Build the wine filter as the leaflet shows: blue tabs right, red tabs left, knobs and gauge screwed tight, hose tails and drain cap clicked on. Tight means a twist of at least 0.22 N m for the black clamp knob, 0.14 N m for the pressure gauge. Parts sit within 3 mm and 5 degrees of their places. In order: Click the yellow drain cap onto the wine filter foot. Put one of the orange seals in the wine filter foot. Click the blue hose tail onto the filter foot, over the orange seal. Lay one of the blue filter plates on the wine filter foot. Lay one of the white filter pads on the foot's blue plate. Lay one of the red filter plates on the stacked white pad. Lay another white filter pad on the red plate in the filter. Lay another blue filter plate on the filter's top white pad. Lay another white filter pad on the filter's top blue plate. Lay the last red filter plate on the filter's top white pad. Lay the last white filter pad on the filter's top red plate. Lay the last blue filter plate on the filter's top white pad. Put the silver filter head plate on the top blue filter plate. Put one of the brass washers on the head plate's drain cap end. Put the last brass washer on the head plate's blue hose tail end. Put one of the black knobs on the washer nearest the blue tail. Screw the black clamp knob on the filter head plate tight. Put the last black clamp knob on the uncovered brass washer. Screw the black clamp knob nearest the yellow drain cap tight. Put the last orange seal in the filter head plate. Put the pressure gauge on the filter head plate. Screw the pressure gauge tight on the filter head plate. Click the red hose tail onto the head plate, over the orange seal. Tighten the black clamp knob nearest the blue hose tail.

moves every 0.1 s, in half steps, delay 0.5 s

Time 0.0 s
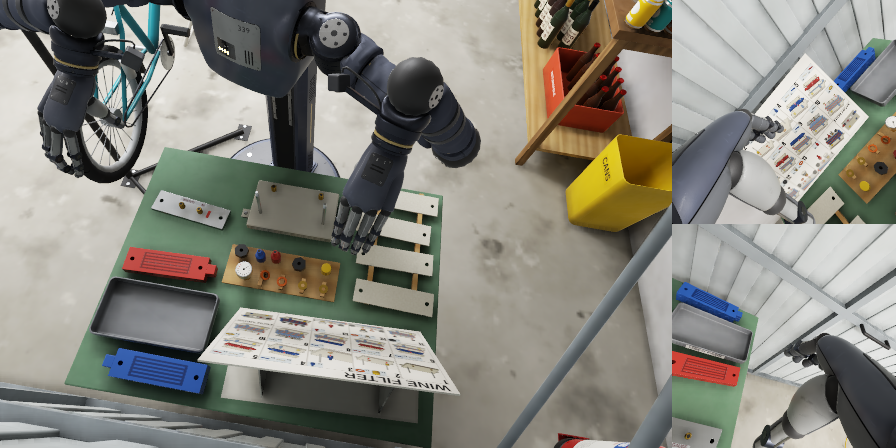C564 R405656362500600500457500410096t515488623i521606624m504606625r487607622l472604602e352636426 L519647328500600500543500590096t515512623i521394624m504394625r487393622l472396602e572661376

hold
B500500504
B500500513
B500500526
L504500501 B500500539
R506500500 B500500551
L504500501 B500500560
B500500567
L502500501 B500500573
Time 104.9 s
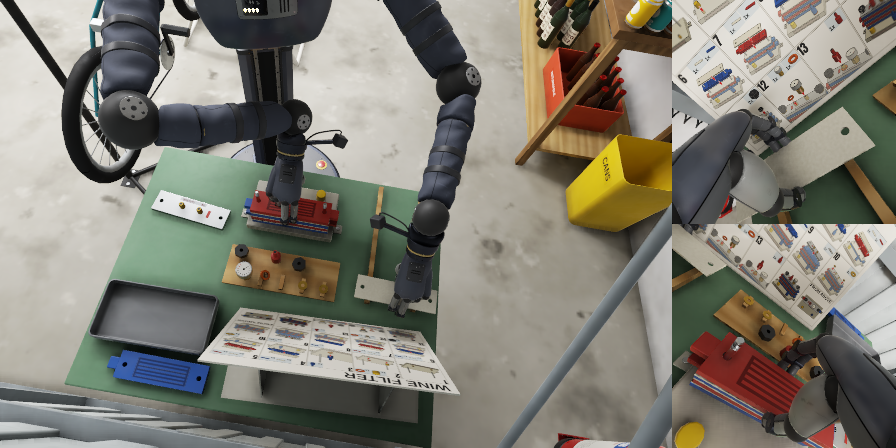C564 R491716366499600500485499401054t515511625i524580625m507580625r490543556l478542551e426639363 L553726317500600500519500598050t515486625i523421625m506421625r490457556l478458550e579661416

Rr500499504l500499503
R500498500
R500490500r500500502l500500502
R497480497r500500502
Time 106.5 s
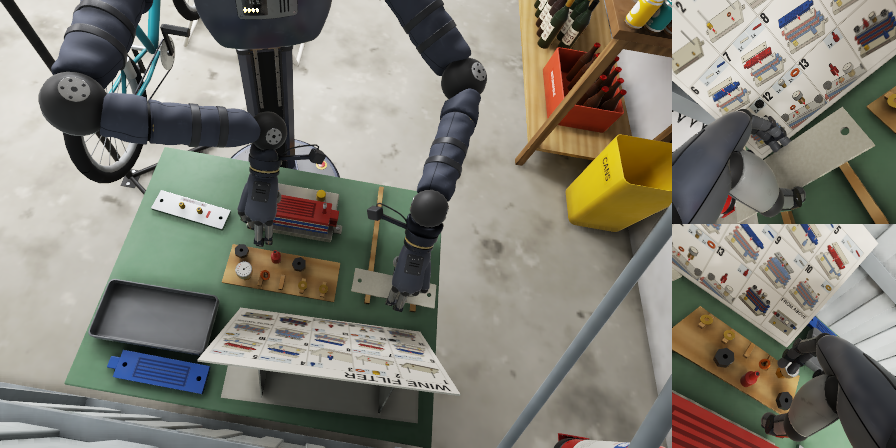C564 R475707345499600499485499401060t515510625i524585625m506585625r490540566l479539559e405629362 L548717321500600500519500598050t515486625i523421625m506421625r490457556l478458550e583659418

R441514418498500499500 L436456548
R441516418 L436458550502500501500
R439516417 L437456549
R439516417e488504505 L436456548
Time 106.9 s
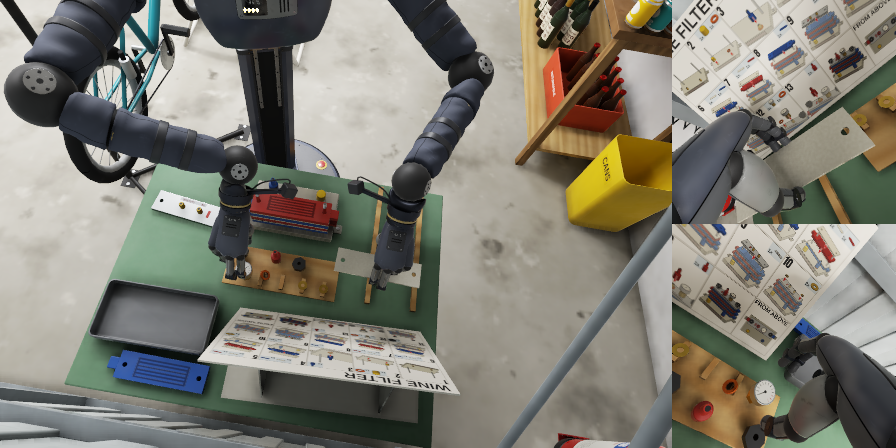C564 R463711327499600500484500401062t515509625i524585625m507586625r490540566l479539559e395627364 L537707330500600499518501598050t515486625i523421625m506421625r490457556l478458550e586657421

R441514418500502500500e500504500 L436456548500498500500
R442514417e506510500 L437458549
R441516418e508518499 L437460549
R441516418498500499500e514522499 L437464549
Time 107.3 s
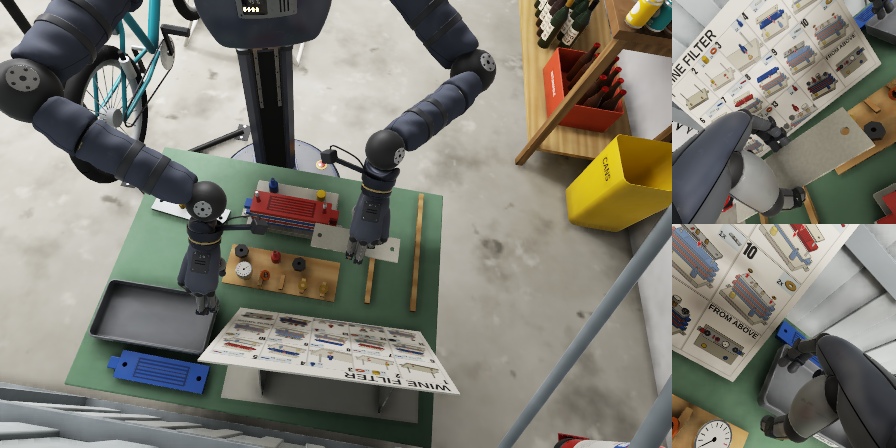C564 R450715309499600500484500401062t515509625i524585625m507586625r490540566l479539559e390629366 L523698341500600499517501598050t515486625i523421625m506421625r490457556l478458550e586657421

R446520422e528524495 L439474547
R452526430 L440486546
R465534449 L445506543501498498500
R478538468500502500500 L452522538
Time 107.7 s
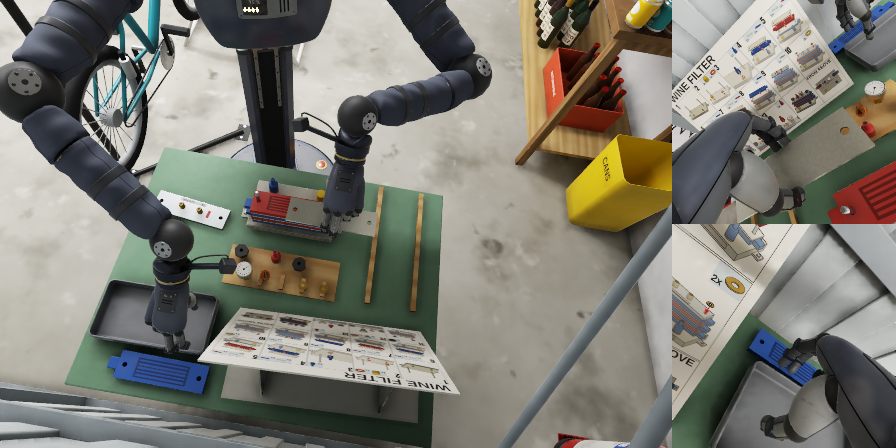C564 R437718292499600500483500401062t515509625i524585625m507586625r490540566l479539559e390631366 L510689351500600499516501599050t515486625i523421625m506421625r490457556l478458550e582657416

R489534485 L461538530e477524496
R497524495 L472550523e485524505
L483556514e492526512
R500518503 L489554507e497526516
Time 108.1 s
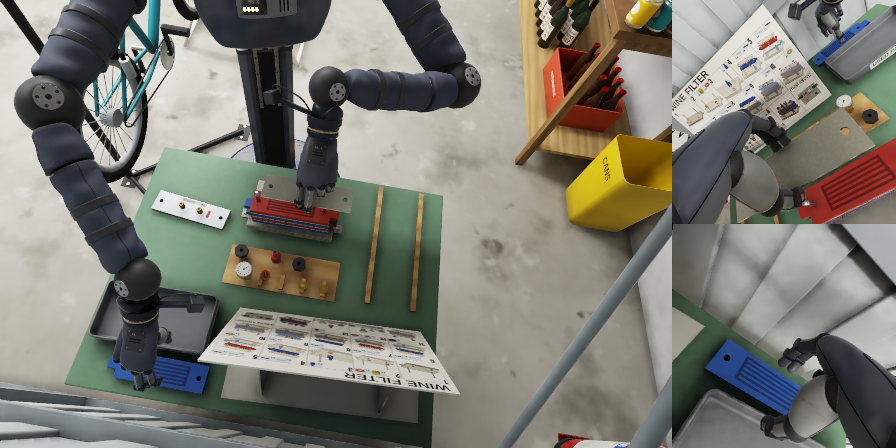C564 R426723277500600500484500401062t515508625i524585625m507586625r490540566l479539559e398638365 L497686361500600499516501599050t515486625i523421625m506421625r490457556l478458550e575659411

Rt500502500 L494544500e500518513
L497530497
Rt500503500 L500516497
hold
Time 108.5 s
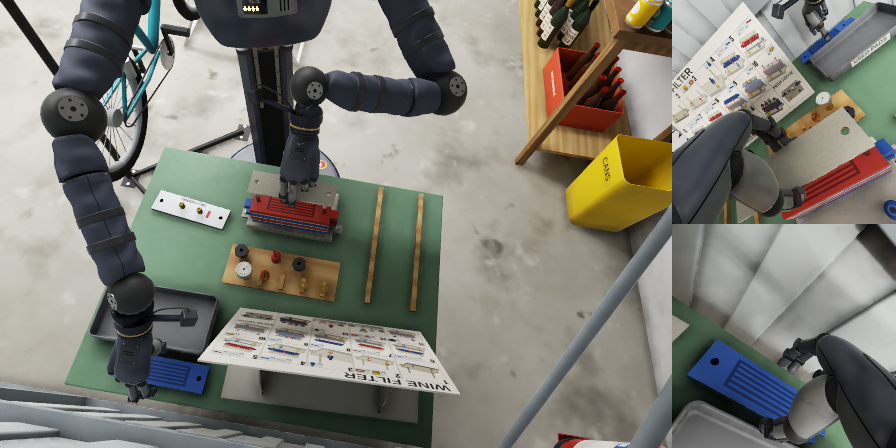C564 R425726275500600500483501401063t515507624i524585625m507586625r490540566l479539559e402642365 L491695367501600499515501599050t515486625i523421625m506421625r490457556l478458550e571664412

Rt499504500 L500500497
hold
Rt499504501
hold
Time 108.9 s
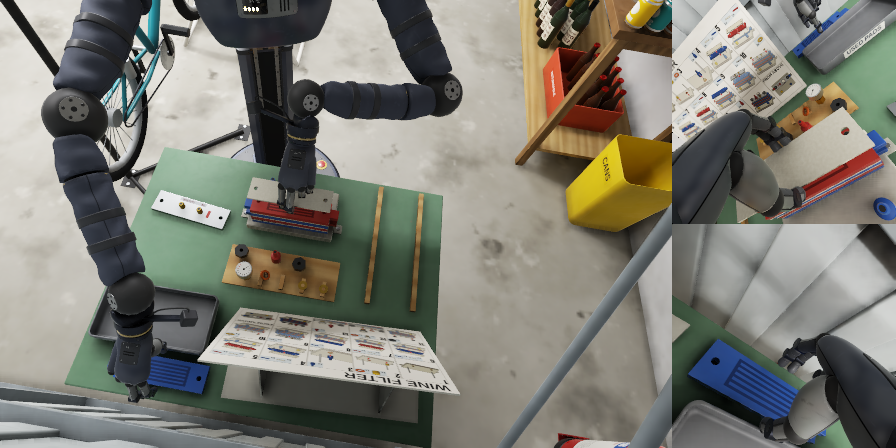C564 R425727275500600501483501402064t515507624i524585625m507586625r490540566l479539559e402642365 L490702367501600499515501599050t515486625i523421625m506421625r490457556l478458550e571667414

Rt500504501 L498500496
L498502493
Rt500504500 L498502493
hold
Rt500505500 L498500496t501468492
hold
R500516500
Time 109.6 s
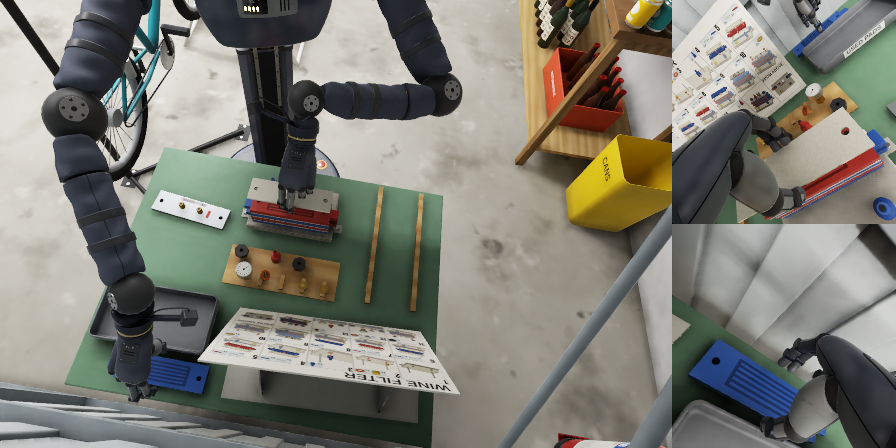C564 R425726275501600501483501402063t515507625i524585625m507586625r490540566l479539559e402642365 L490702367501600499515501599050t515486625i523421625m506421625r490457556l478458550e571667413

R498512499 L500504497
R498506496 L500506497
R498502493t500505500 L500508497
R498502490t500504500 L501508498
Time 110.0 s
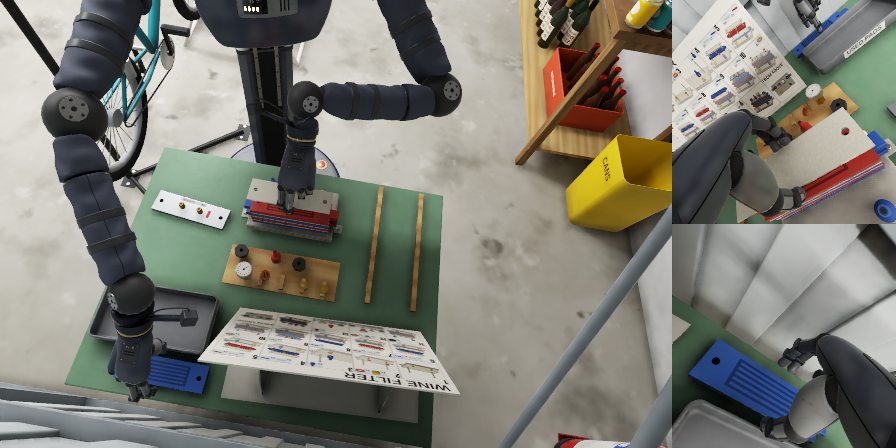C564 R425726275501600501483501402063t515508624i524585625m507586625r490540566l479539559e402642365 L490702367501600499515501599050t514486624i523421625m506421625r490457556l478458550e570667413

R499504492t500498500 L502508501
R501510496t500497500 L502508501
R502514501t500497500 L500508500t504469492
R502514504 L500508500
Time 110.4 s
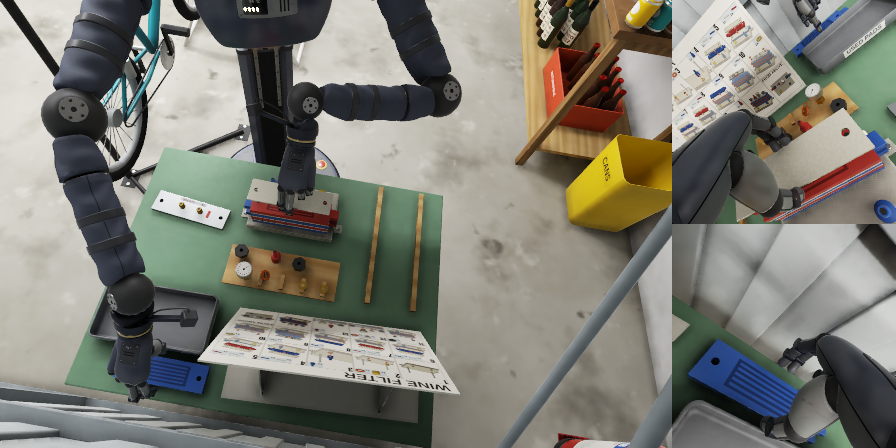C564 R424727274500600501483501402059t515511625i524585625m507586625r490540566l479539559e402642365 L490703366501600499515501599050t514486624i523421625m506421625r490457556l478458550e570667413

R501510508 L500510500
R501504514 L500510500
R501500517 L500512500
R504500517t500499500 L499514502
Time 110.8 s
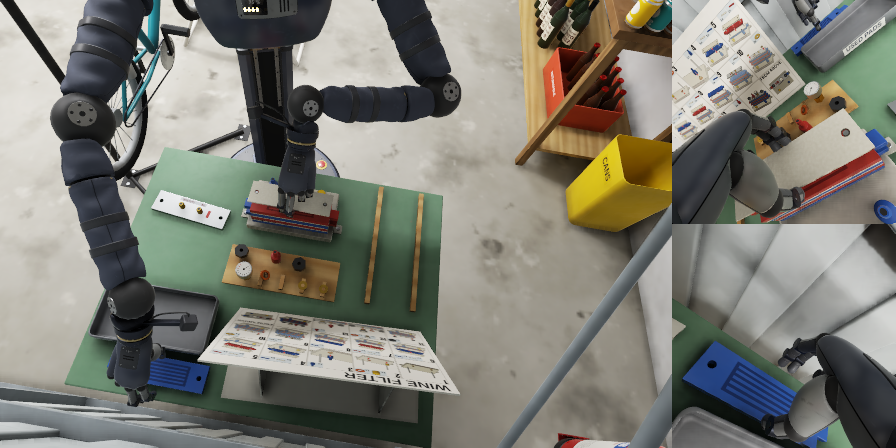C564 R424729273500600500483500401061t515509624i524585625m507586625r490540566l479539559e405645365 L490705366501600499515501599050t514486624i523421625m506421625r490457556l478458550e571668414

R502502513 L500516500
R501502508 L501512498
R500500503 L501512498
R500500497t500498500 L500516500
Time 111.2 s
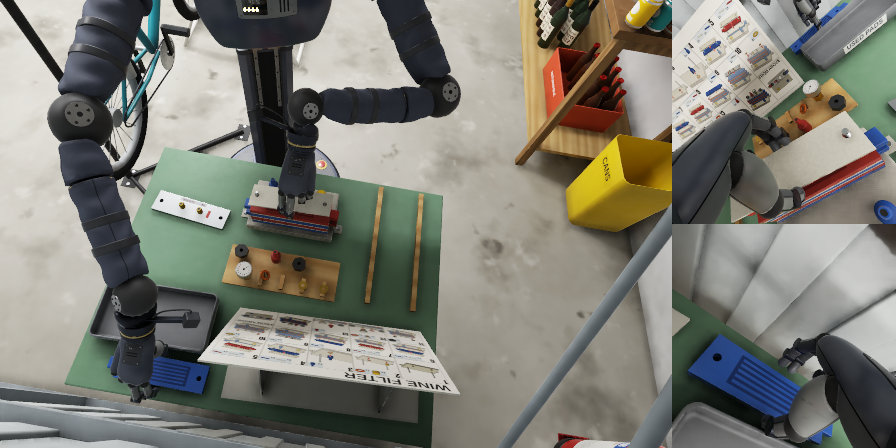C564 R425730276500600500483500401061t515509625i524585625m507586625r490540566l479539559e402644366 L490706366501600499515501599050t515486624i523422625m506421625r490457556l478458550e571669415

R499502489t500499500 L500520500
R499502483 L501524498
R499500486 L501514498t501486496i500510498m500510498
R500498494 L500510503t500492499i500509499m500509499
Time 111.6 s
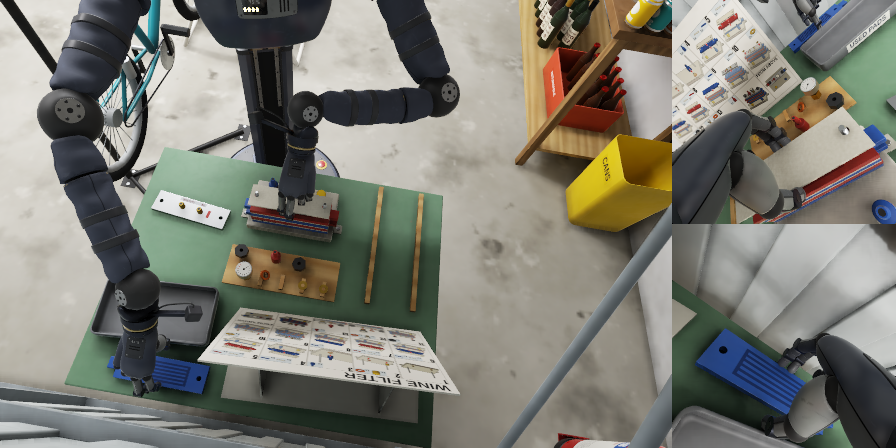C564 R425730278500600500483500402062t515509625i524585625m507586625r490540566l479539559e400643366 L490708366500600499516501599050t515487624i523422625m506422625r490457556l478458550e570670416

R498498499 L500510503i500508499
L500512503t500494499i499509498m500506499
L500512503t501492498i499511498m500506499
L502514504t501491497i499511497m500506499
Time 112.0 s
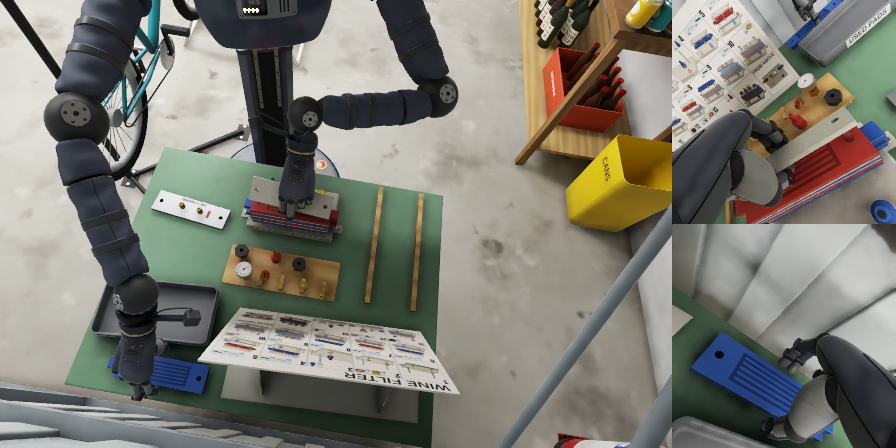C564 R425730275500600500483500402063t515508625i524585625m507586625r490540566l479539559e402644366 L490712366501600499515500599001t518455617i522438622m506438621r490457556l478458550e570671417

R503500500 Lt501490496i498512496m499507498
Lt501489496i498514496m499507498
hold
Li498514495m500507497
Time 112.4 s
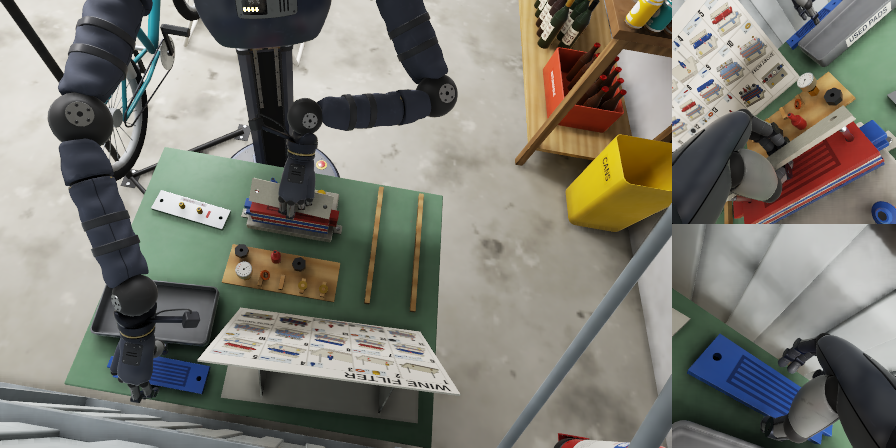C564 R424730275500600500483500402063t515508625i524585625m507586625r490540566l479539559e403645366 L490713365501600499516501599000t517452617i523441623m506444622r490456555l478458550e570671417

hold
L502508507
L503506505
L503502503
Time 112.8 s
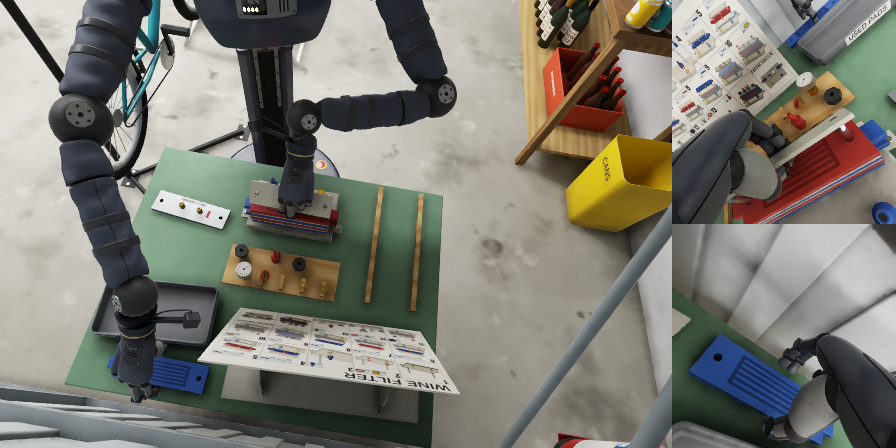C564 R425730275500600500483500402063t515508625i524585625m507586625r490540566l479539559e403645366 L490713365502600499516501599000t518451618i523442625m505446623r490456554l478458550e570671417

L501494498502500504500
L500486497
R500498500 L500476497t501489495i498516494m499508496e505488491
L501466498e505484488
R499500502 L503460500e506482490
L510458501t502488495
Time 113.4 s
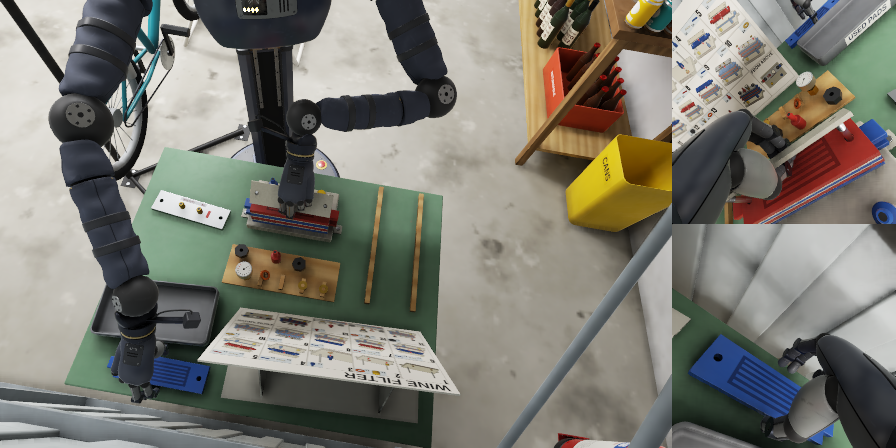C564 R425730275500600500483500402063t515508625i524585625m507586625r490540566l479539559e403645366 L490713365502600499516500599000t517451618i523442625m506446623r490456554l478458550e570671416

L528462501m500507497
L551472502502500501500
L574486500t503487494i497514494
L587496500m500506497
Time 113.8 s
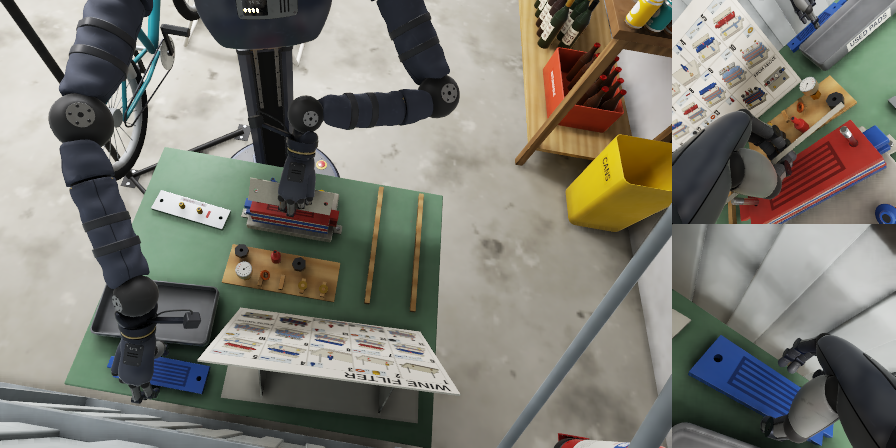C564 R425730275500600500483500401063t515508625i524585625m507586625r490540566l479539559e403645366 L490707365500600500516500599000t517450618i523445624m505449622r490456555l478458550e571668414

L590502503i497515494
L588504502i497516494e566466559
L589506500t503486493
L589504500m501505497
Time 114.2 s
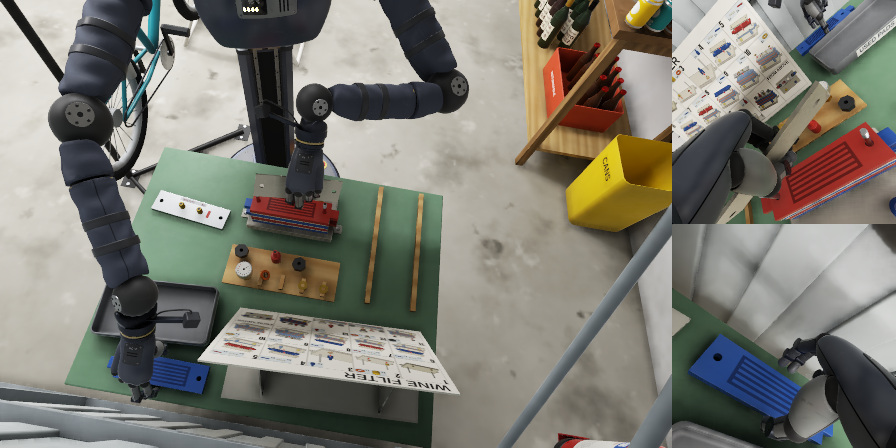C564 R425730275500600500483500401063t515508625i524585625m507586625r490540566l479539559e403645366 L495701365500600500516500599000t517450619i523445624m505451622r490457555l478458550e576665416

L591506501i496516493
L591506501t503485492m500505497
L591506501
L587508500
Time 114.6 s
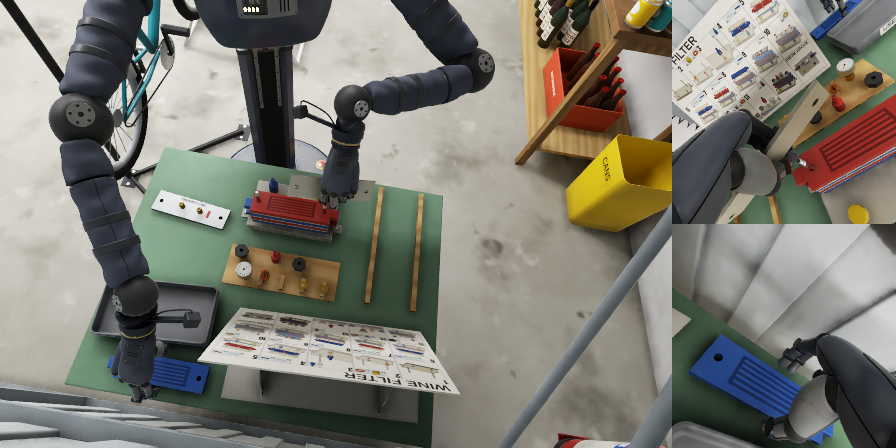C564 R425730275500600500483500401063t515508625i524585625m507586625r490540566l479539559e403645366 L517701365500600500516500599000t517450619i524445625m505453621r490457555l478458550e593657431

L581518501
L572530501
L560542501
L543552499e504496514
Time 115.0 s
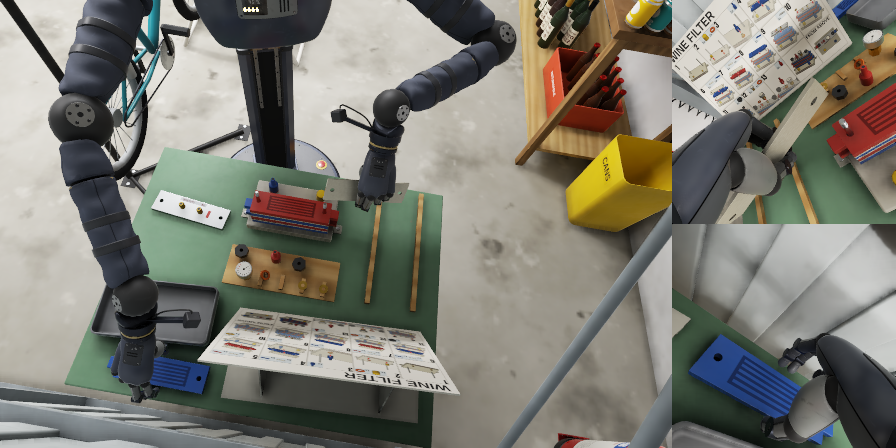C564 R425730275500600500483500402063t515508625i524585625m507586625r490540566l479539559e403645366 L536702365500600500516500599000t517450619i522444625m506454621r490457555l478458550e602650444

L526560501
L513560500
L504560501
L502552501
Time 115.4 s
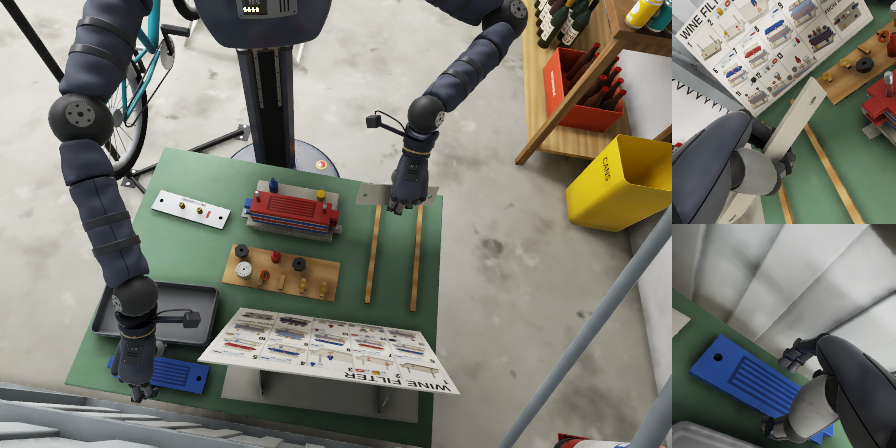C564 R425730275500600500483500401063t515508625i524585625m507586625r490540566l479539559e403645366 L553707365500600500516500599000t517450619i522444625m506454621r490457555l478458550e606646453

L500538500
L498522499
L500510500
hold
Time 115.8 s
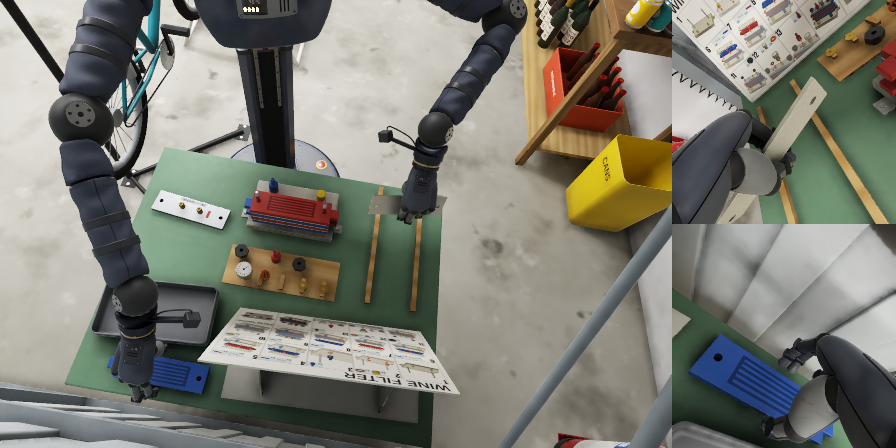C564 R425730275500600500483500402063t515508625i524585625m507586625r490540566l479539559e403645366 L558720365500600500516500599000t517450619i522444625m506454621r490457555l478458550e604649453

hold
hold
hold
L500500503
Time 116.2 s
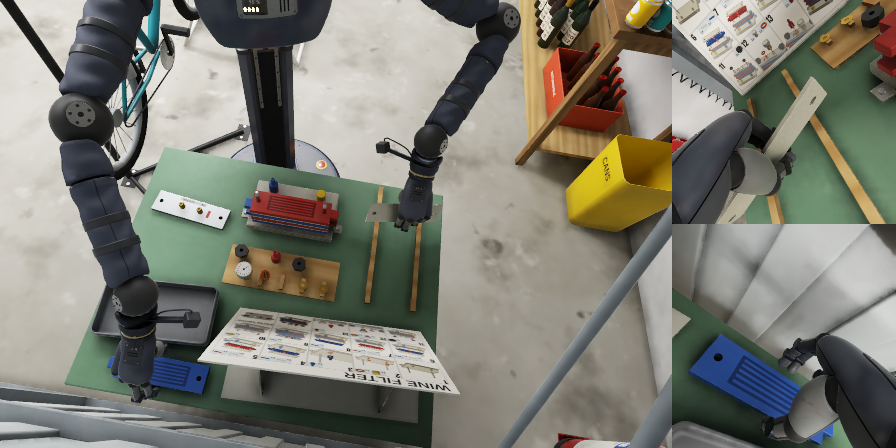C564 R425730275500600500483500402063t515508625i524585625m507586625r490540566l479539559e403645366 L558727365500600500516500599000t517450619i522444625m506454621r490457555l478458550e603652452

L502498504i498518492
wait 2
Lt502485492i500517493
Li501517493
L500500500500502500500
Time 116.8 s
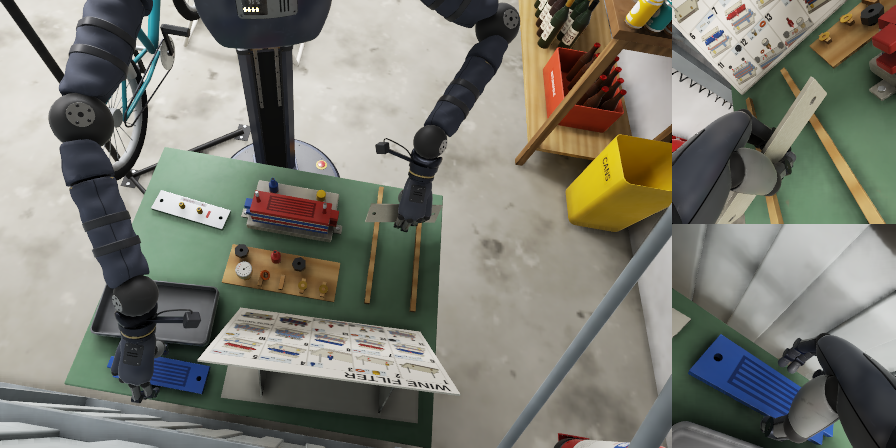C564 R425730275500600500483500401063t515508625i524585625m507586625r490540566l479539559e403645366 L558727365500600500516500599000t517450619i521444625m506454621r490457555l478458550e603651453

L499504502500502497500
L499506502501504496500m500505498
L497510500501506493500
L498514499502506491500t501484492
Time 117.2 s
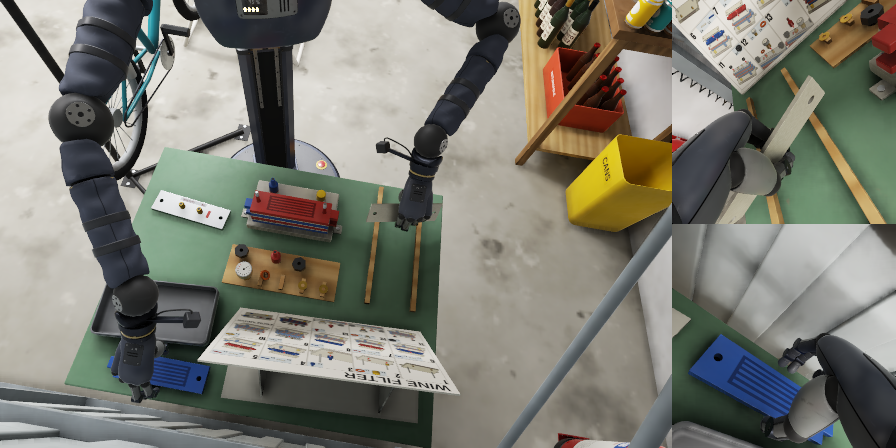C564 R425730275500600500483500401063t515508625i524585625m507586625r490540566l479539559e403645366 L558727365500600500516500599000t517450619i522444626m506454621r490457555l478458550e604651453

L497516500502508491500i495516494
L498514499502508491500i495516493
L500516500503508490500t501483491i494517493m498505497
L499514502503506490500t501482491
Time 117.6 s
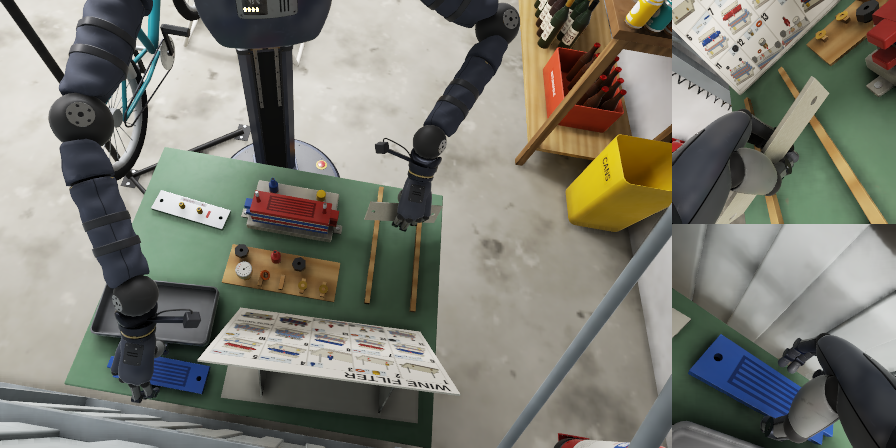C564 R425730275500600500483500402063t515508625i524585625m507586625r490540566l479539559e403645366 L558728365503600501519499598000t518450620i525446625m507455621r490457555l478458550e603652452

L497510500501504493500t502482491i493517493
L498506499t502489495i496510496m501502499
L500502500501502498500t501498499i499502499m501500500
Lt500501500i500499500m501498501
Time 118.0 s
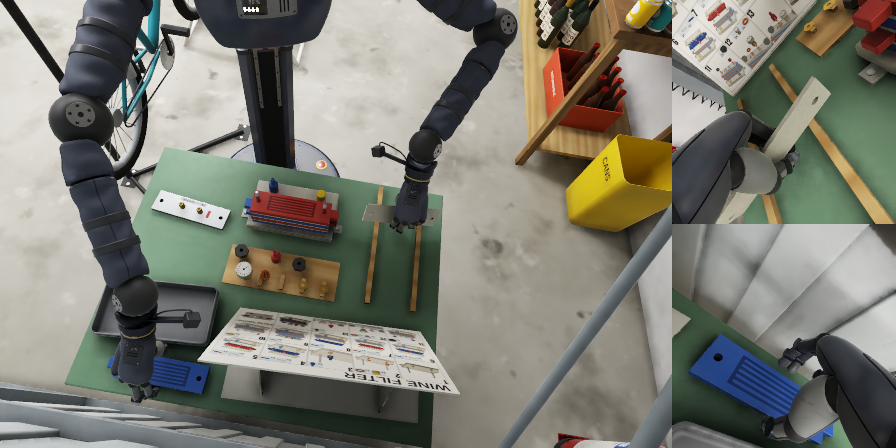C564 R425730275500600500483500402063t515508625i524585625m507586625r490540566l479539559e403645366 L558731365510599502524495597000t518450620i527447625m506456621r490456555l478458550e602654450

L500500500500500500500t500503499i501499499m500497500
Lt500504500i500498499m500495500
Lt499507501i500495499m500491501r500501501l500501501
Lt498512504i498496500m501489504r500501502l501503503
